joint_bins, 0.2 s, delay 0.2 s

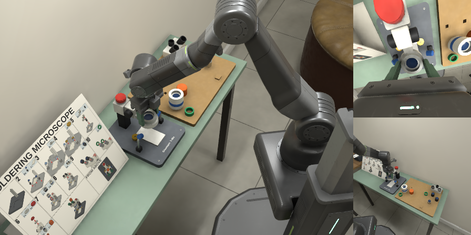R joints -75 45 84 0 52 32, 257 487 115, 0 0 -100, 68 -73 0, 62. Torso joints 417. Base. Camera -688 505 1236, 63 -8 -77, -13 -99 -1

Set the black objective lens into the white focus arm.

130 122 127 128 136 127 161 128 128 128 128
